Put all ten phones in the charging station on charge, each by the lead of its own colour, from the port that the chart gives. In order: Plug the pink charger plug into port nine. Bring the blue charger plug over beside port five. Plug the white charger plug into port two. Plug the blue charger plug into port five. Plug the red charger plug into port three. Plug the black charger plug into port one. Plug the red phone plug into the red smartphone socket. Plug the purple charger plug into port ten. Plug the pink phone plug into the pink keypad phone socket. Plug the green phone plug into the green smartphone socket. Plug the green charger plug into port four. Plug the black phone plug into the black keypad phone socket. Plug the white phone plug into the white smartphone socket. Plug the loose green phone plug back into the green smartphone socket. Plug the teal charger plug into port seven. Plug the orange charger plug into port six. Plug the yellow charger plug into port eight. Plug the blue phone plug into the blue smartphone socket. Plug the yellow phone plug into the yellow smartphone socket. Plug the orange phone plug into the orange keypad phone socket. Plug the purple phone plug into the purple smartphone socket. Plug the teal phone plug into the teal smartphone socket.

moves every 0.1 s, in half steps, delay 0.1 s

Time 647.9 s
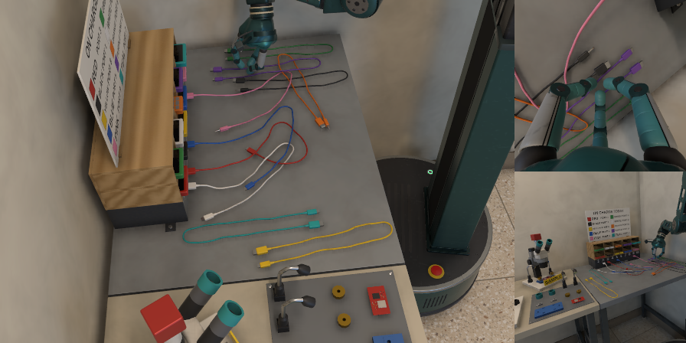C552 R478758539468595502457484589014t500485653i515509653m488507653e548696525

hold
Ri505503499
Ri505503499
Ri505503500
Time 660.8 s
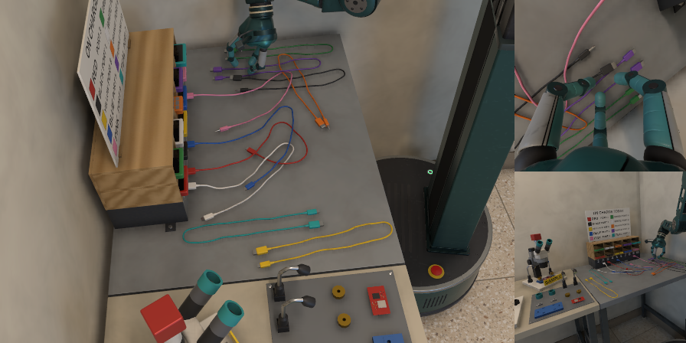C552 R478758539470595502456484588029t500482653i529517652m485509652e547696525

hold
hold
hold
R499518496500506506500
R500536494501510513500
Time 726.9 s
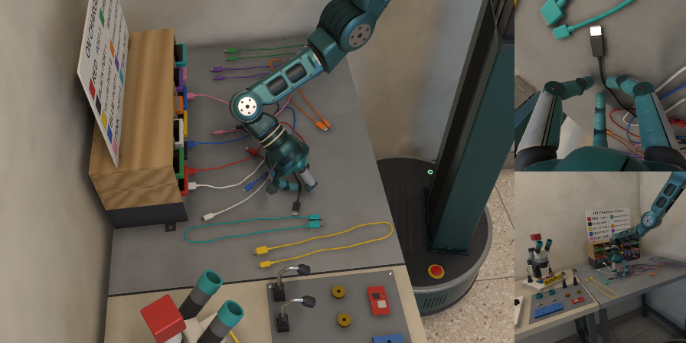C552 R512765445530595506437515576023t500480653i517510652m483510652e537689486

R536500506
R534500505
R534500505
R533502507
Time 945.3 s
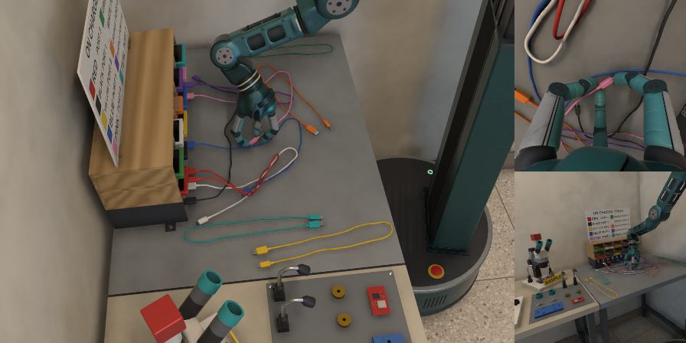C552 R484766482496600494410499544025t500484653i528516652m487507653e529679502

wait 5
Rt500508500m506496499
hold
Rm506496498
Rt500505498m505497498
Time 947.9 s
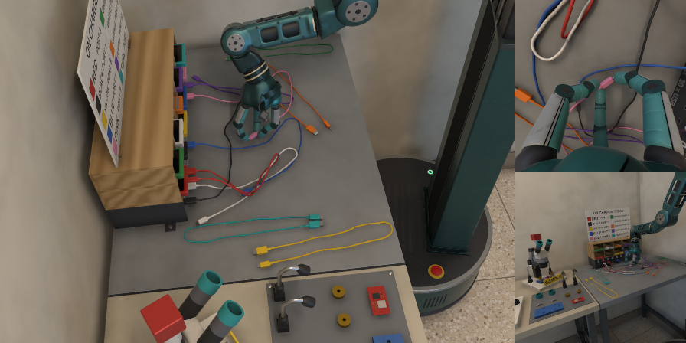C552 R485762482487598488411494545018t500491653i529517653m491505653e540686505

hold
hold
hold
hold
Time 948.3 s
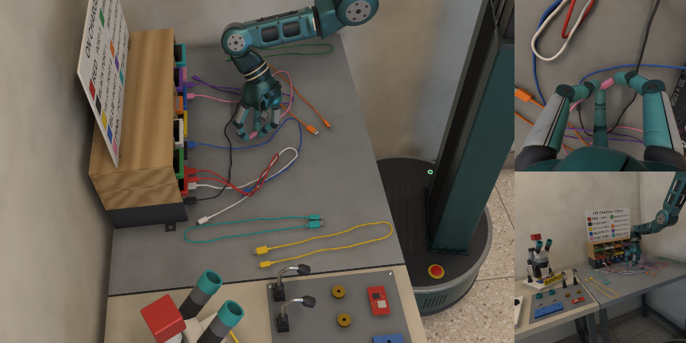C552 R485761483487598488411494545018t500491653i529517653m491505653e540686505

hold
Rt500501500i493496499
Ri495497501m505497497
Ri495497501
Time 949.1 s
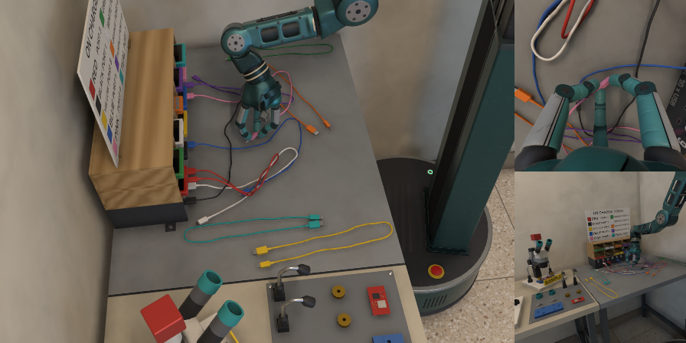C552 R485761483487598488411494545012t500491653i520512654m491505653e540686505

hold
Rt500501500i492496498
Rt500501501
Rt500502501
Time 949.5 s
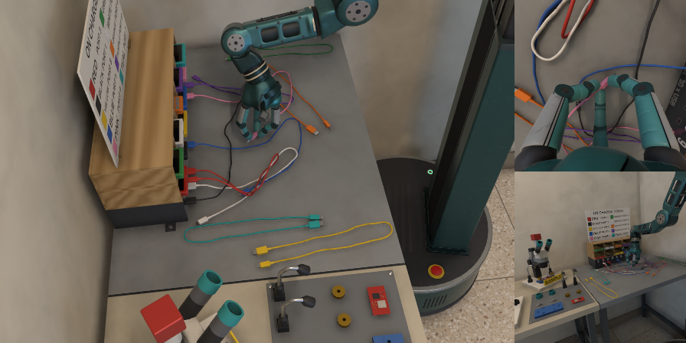C552 R485761483487598488411494545012t500490653i519511655m490506653e540686505

Rt500504500
R500496500499500502500t500506498
R498480501498502508500t500507496m503498498
R492462506496504515500
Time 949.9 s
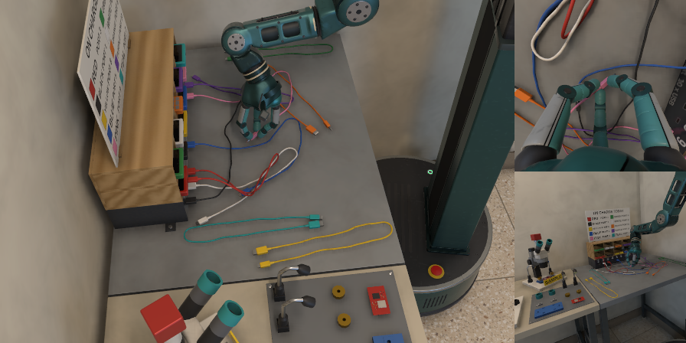C552 R484760483485598488411492545011t500491654i518511655m490506653e541687505

R483452516489510532500
R474452526483516547500
R465452534478522556500
R456452539475526557500
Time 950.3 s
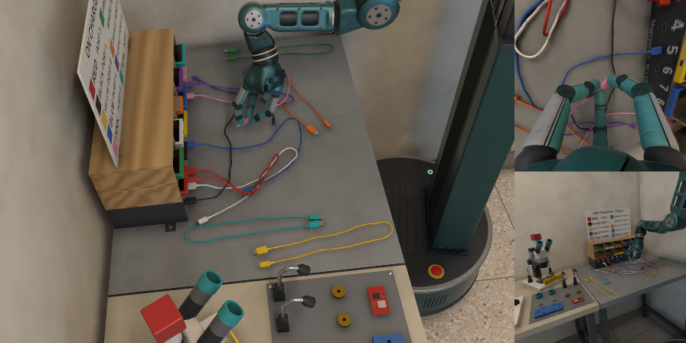C552 R478749487455587480422472556011t500491653i518510655m490506652e556693509

R449452542476528556500
R444454542478528554500
R440452543480528555500
R435450546483528553500
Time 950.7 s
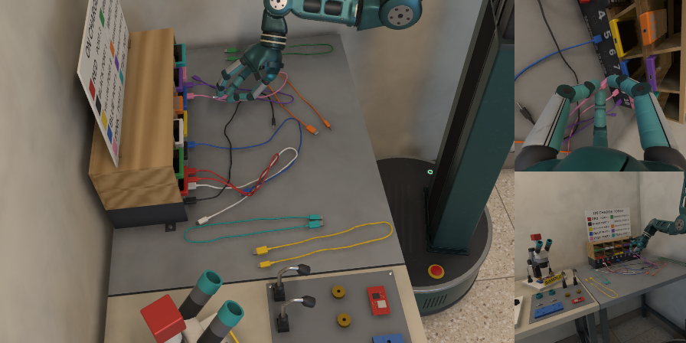C552 R465738496421558481450457575011t500491653i518510655m490506652e567695511

R434454544488526544500
R434462535493520533500
R440476521496512522500
R454488510497506510500
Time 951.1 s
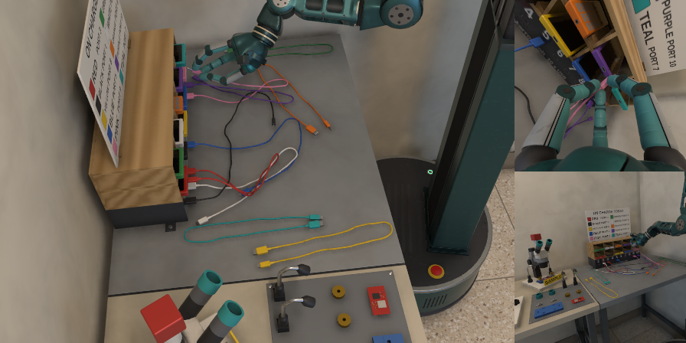C552 R452729504407535490473453584011t500491653i518510655m490506652e565695512

R473494501
hold
hold
R502500501
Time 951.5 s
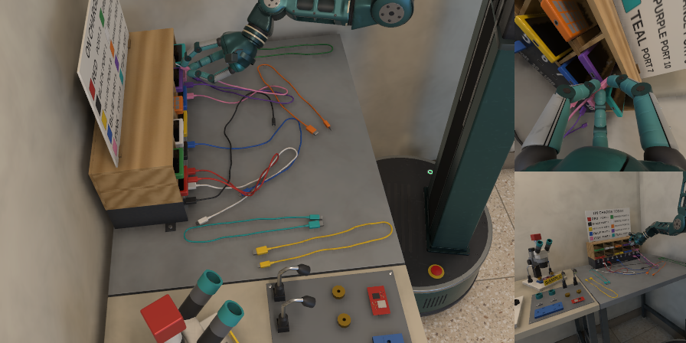C552 R448729504407534491475453585011t500491653i518510655m490506652e562694513

hold
hold
hold
hold
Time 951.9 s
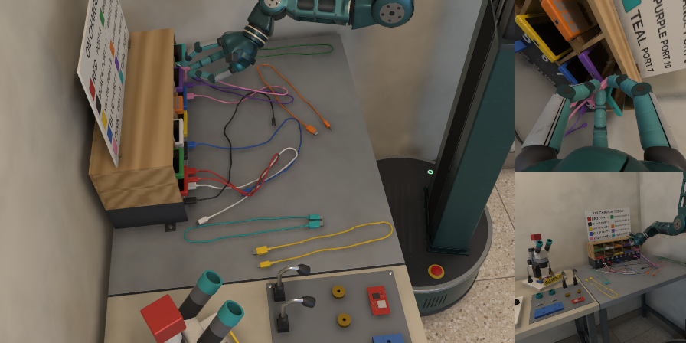C552 R448729504407534491474453585011t500491653i518510655m490506652e562694513

hold
R492496498
R487494496499500502500
R488488497
R498484499
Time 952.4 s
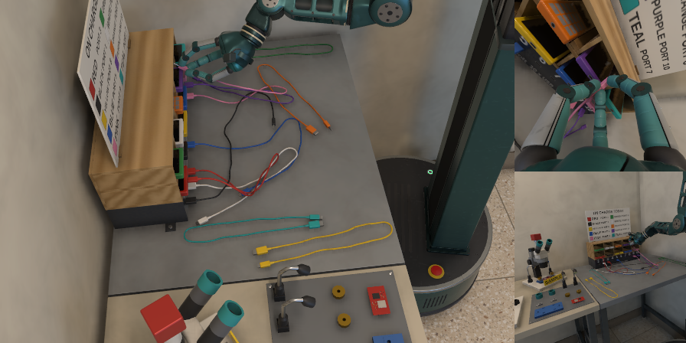C552 R446727503406534491475453585011t500491653i518510655m490506652e561694513

R504482499
R508482500
R508482500t500500499i497498499
R506484502
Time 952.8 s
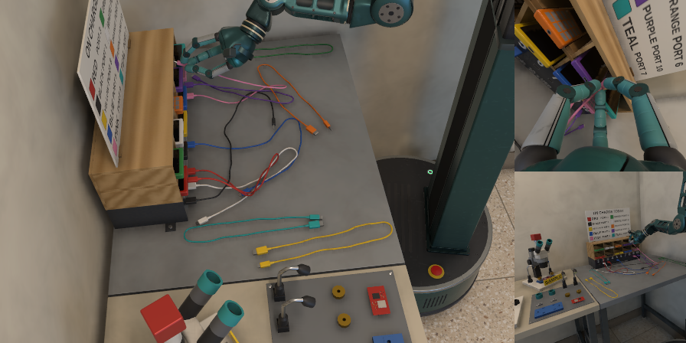C552 R447723504406534491475453585007t500492653i512507653m489506653e562694513

R504484501t500499499m503498498
R502486501t500501499
R500488500t500503500
R500492500t500504500
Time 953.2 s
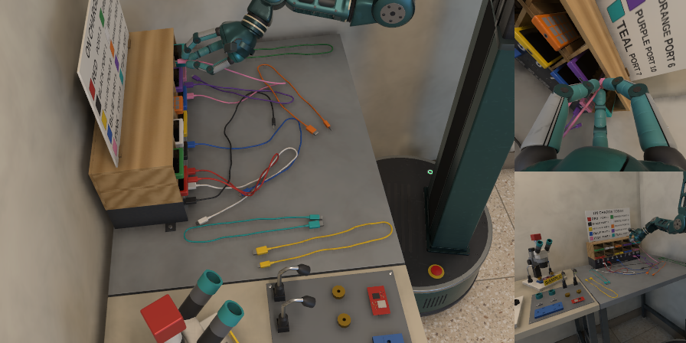C552 R448720504406534491475453585006t500491653i512507652m490506652e563694513

hold
hold
hold
hold
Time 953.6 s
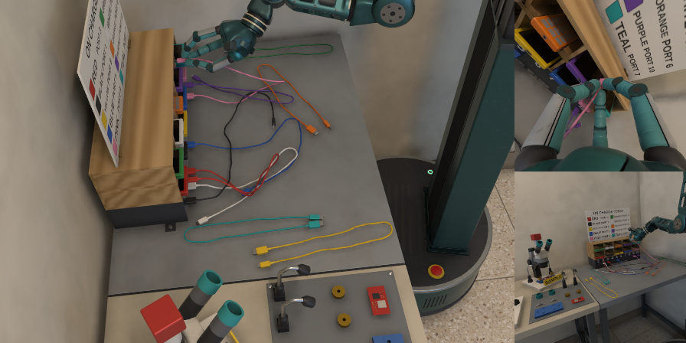C552 R448720504406534491475453585006t500491653i512507652m489506652e563694513

hold
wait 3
R504502499
R508504500
R506504500
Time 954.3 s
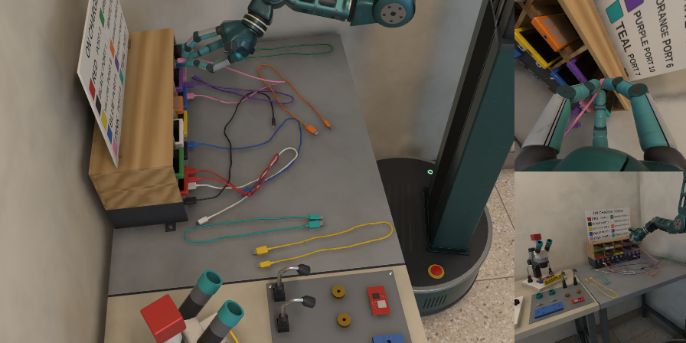C552 R449721504406534491475453585006t500491653i512507652m489506652e563695513

R502502501
hold
hold
hold
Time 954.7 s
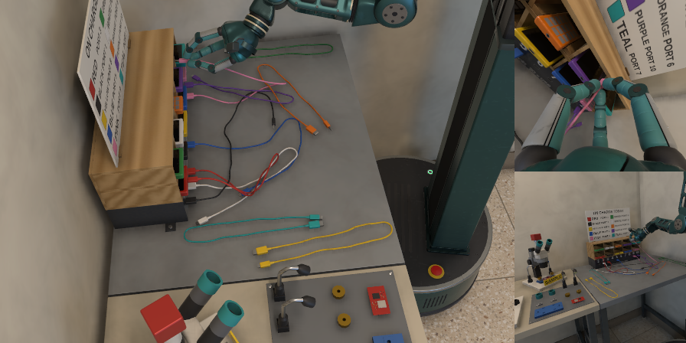C552 R449721504406534491475453585006t500491653i512507652m489506652e564695513

R527504508502500501500
R550508520501502502500
R548514545502504507500
R528520564503506511500
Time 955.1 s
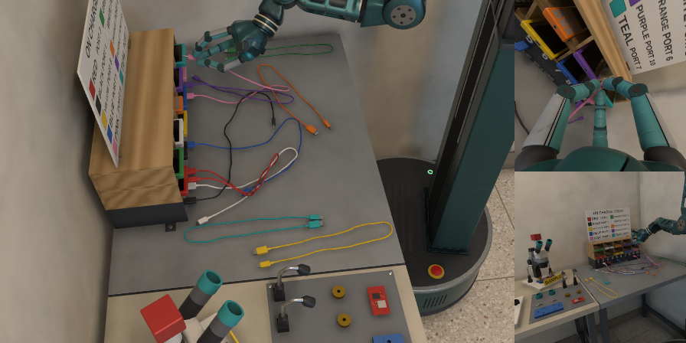C552 R456722508405532492477452584006t500491653i511507652m489506652e571696512

R510536569504506509500
R497554562502504507500
R493570540499498502500
R497580518499494498500
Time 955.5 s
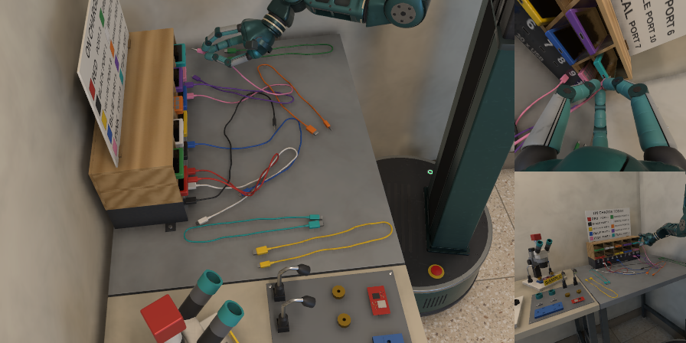C552 R457733521404527494481450584006t500491653i511507652m489506652e569695514

R495574505498494493500
R492562500496498493500
R492536500497500495500
hold
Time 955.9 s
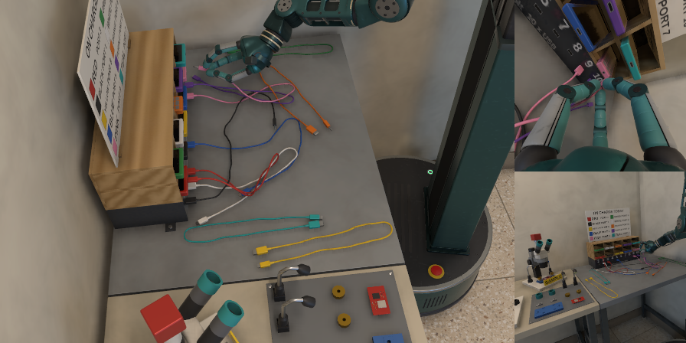C552 R456746521405530491477452585006t500491653i511507652m489506652e562694517

hold
R502498499501500498500
hold
R500500500
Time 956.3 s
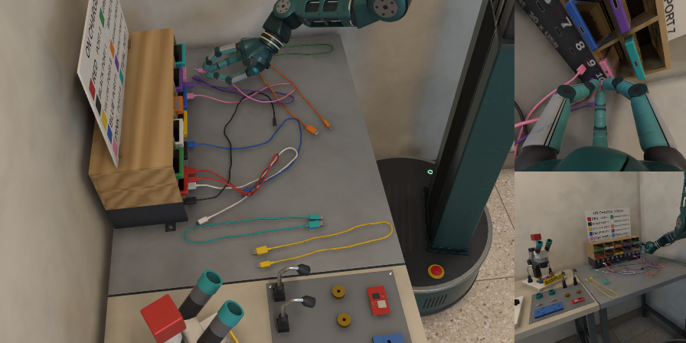C552 R456746521405531491477452585006t500491653i511507652m489506652e562694517

hold
hold
hold
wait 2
R491498502501490488500
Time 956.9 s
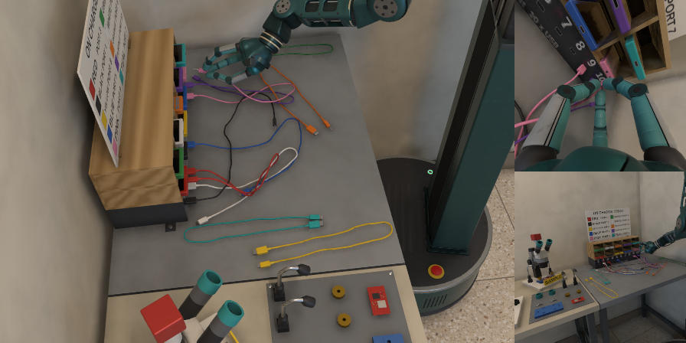C552 R456746521405531491477452585006t500491653i511507652m489506652e562694517

R484496504505482474500
R481496507505480468500
R484498506505480468500
R491498504504488480500
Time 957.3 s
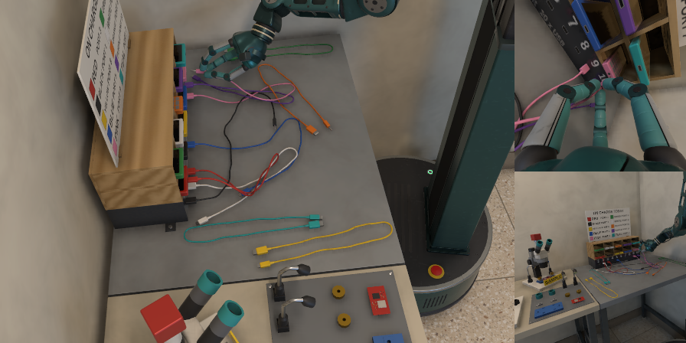C552 R453746522414547481459456580006t500491653i511507652m489506652e552691522

R496498501502496492500
hold
hold
hold
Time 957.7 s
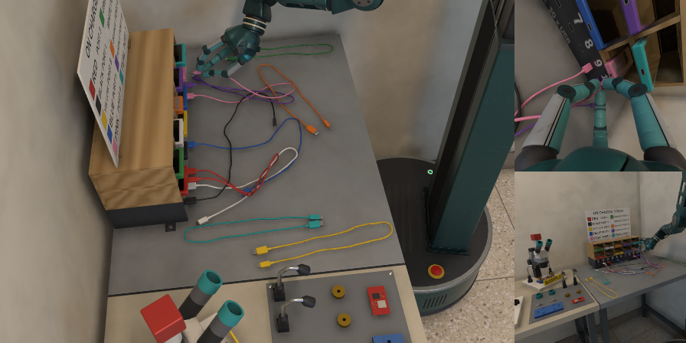C552 R452746522417552479453457577006t500491653i511507652m489506652e550690522

R500500500
hold
hold
hold
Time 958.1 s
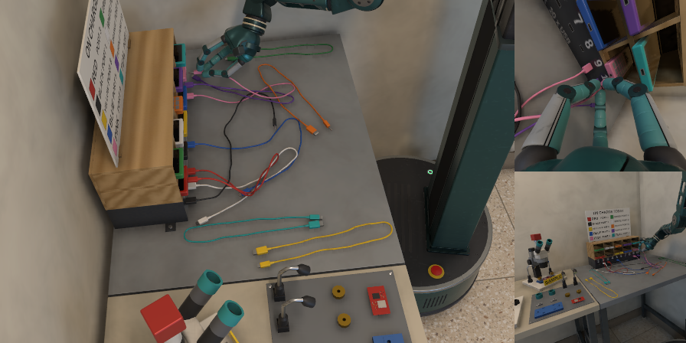C552 R452746522417552479453457577006t500491653i511507652m489506652e550690522

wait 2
R498500499501500498500
R496500499
R494500498501500498500
R494500498
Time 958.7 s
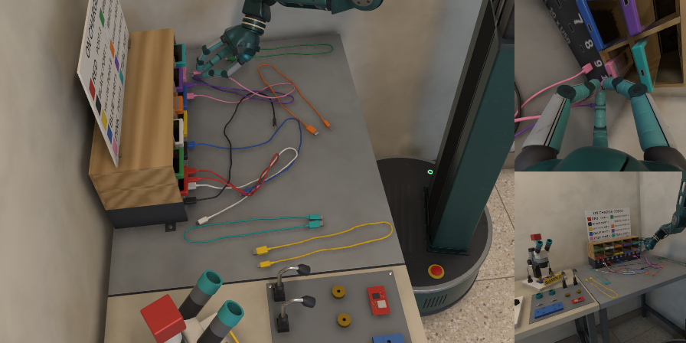C552 R452746522418553479453457577006t500491653i511507652m489506652e549690523

R496500499
R498502499
R498502501
R498500501
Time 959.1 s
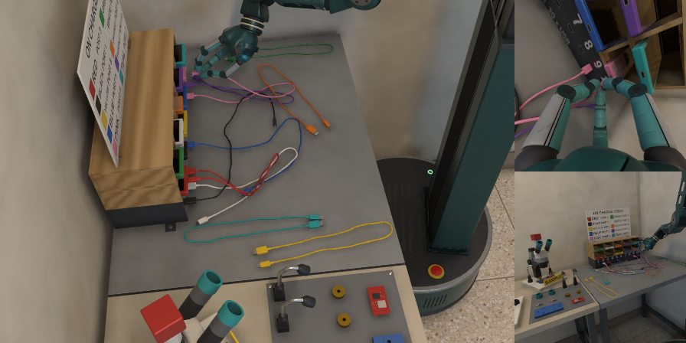C552 R451746522418553479453458577006t500491653i511507652m489506652e548689523

R498496501
R498496499
R498496499
R499498498
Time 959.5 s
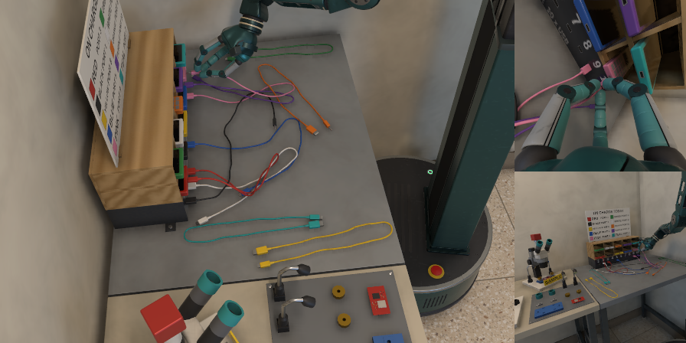C552 R451746522418553479453458577006t500491653i511507652m489506652e548689523

R496500499
R496502501
R494500500
hold
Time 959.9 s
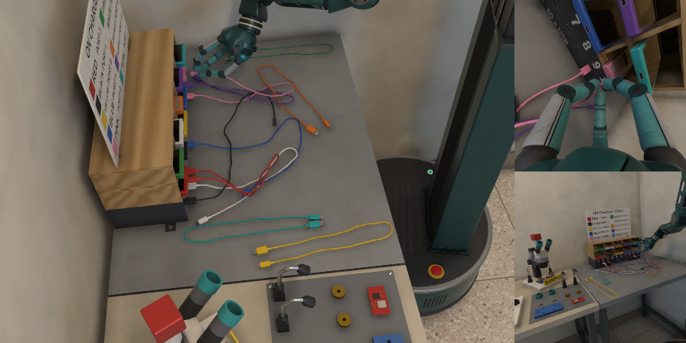C552 R450746522418553479453458577006t500491653i511507652m489506652e547689523

R496500499
hold
hold
hold
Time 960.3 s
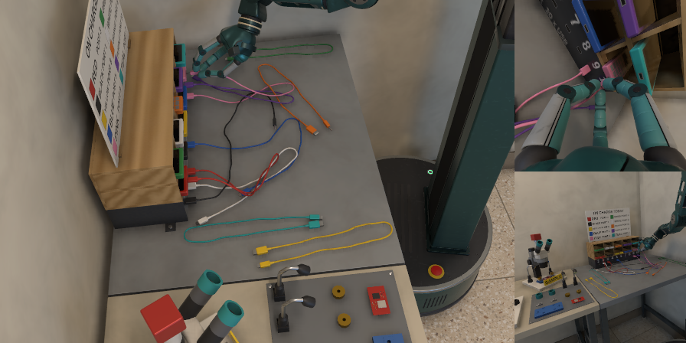C552 R450746522418554479453458577006t500491653i511507652m489506652e547689523

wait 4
R494500498
hold
R492498500
R490500499
R490502499
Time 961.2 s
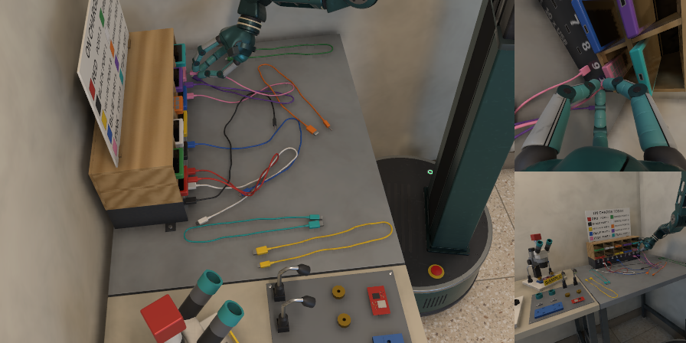C552 R449745522418554479453458577006t500491653i511507652m489506652e546688523

R492502500
R490498499t500500499
R490498499t500501498
R490498499t500502497
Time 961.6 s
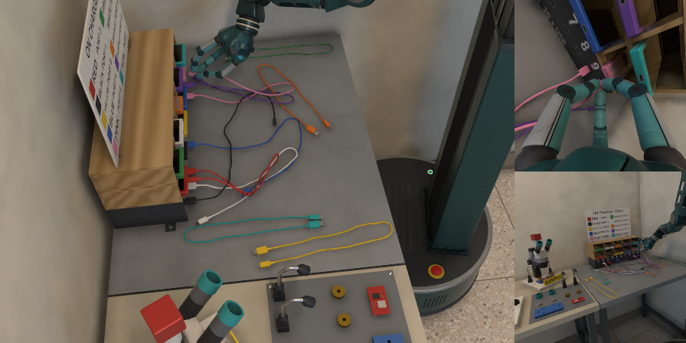C552 R448746521418554479453458577006t500491653i511507652m490506652e545688523

Rt500503497
Rt500504498
Rt500506499
hold
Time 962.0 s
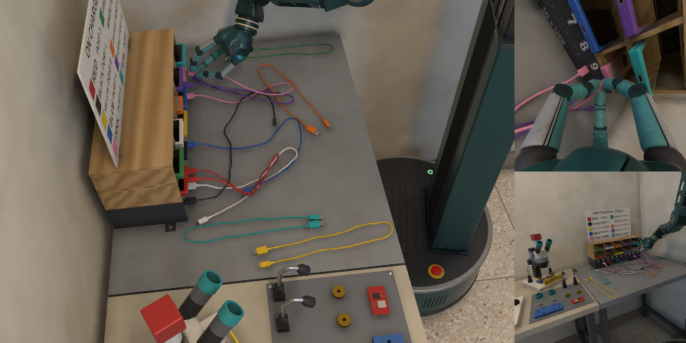C552 R448746522418554479453458577006t500491652i511507652m490506651e545688523

hold
hold
hold
hold
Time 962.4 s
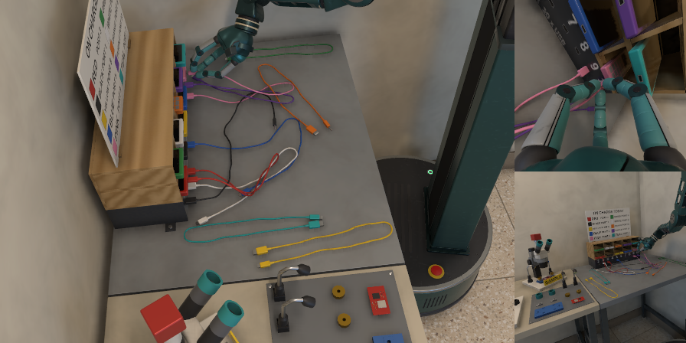C552 R448746521418554479453458577006t500492653i511507652m489506652e545688523

R490498497
R488498497
R488498499
R486498498
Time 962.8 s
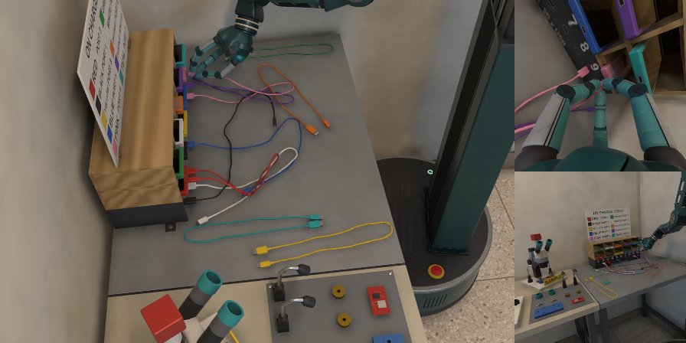C552 R448746521418554479453458577006t500492653i511507652m489506652e545688523

Rt500500499
R484500500
hold
R486498498t500502500
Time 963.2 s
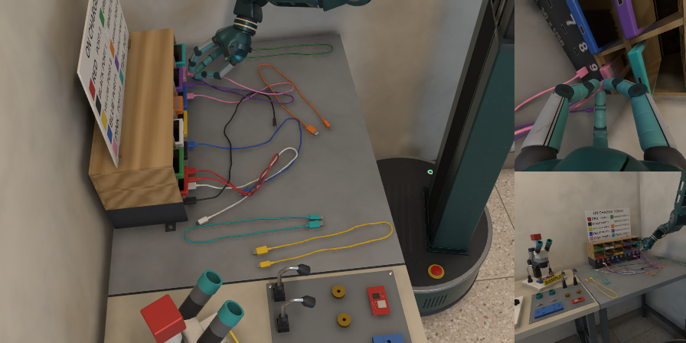C552 R447746521418554479453458577007t500490652i511507652m490506651e544687524

Rt500503500
Rt500505500
Rt500506499
hold
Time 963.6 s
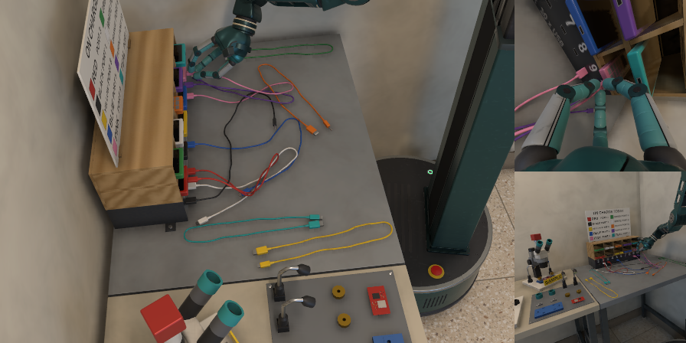C552 R447746521418554479452458577006t500492654i511507652m489506652e543687524

hold
Rt500500499
Rt500500498
Rt500498498
Rt500500497
Rt500502497
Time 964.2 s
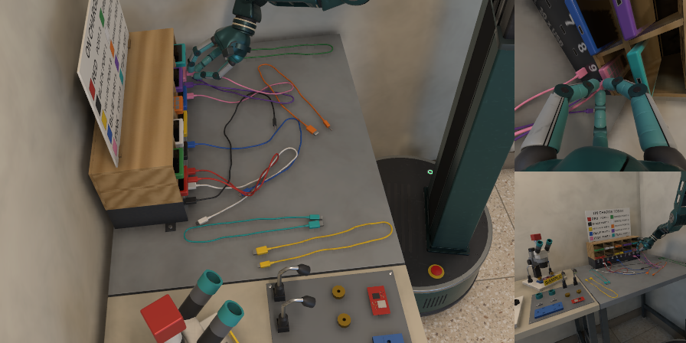C552 R446746521418554479453458577008t500489652i511507652m489506652e543687524

Rt500506498
R492498498t500507500
hold
R490498499t500503501
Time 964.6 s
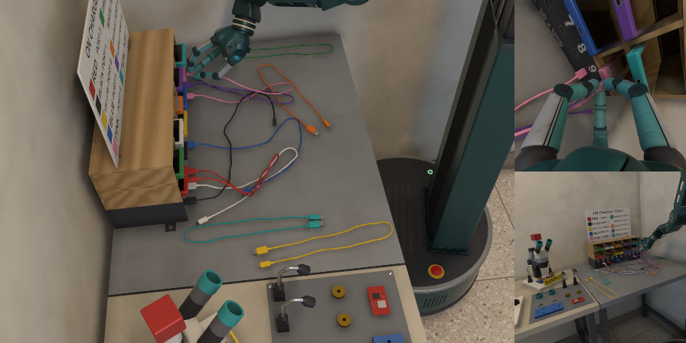C552 R446746521418554479452458577008t500490653i511507652m488507652e543687524

Rt500504499m504498498
R490500499t500505498
Rt500508496m504498498
Rt500509495
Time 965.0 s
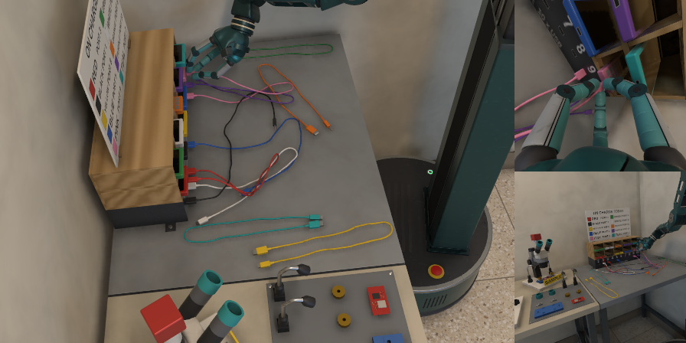C552 R446746521418554479453458577008t500490654i511507652m487507652e543687524

Rt500507495m503498499
R496500501t500502499m502499500
R498500501t500498501m501500500
R501500502t500498501i501501500m500500499
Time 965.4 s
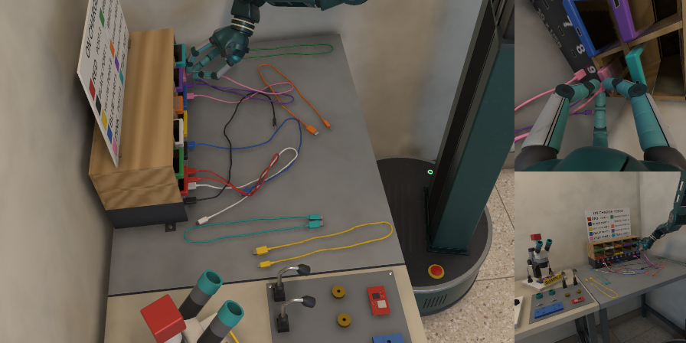C552 R445746521418553479453458577010t500490653i511507652m486508653e543687524

Rt500497500i502501500m499501499
R504502501t500497500i503502500m498501499
R504502501t500494500i505503500m496502500
R512500501t500494500i503502500
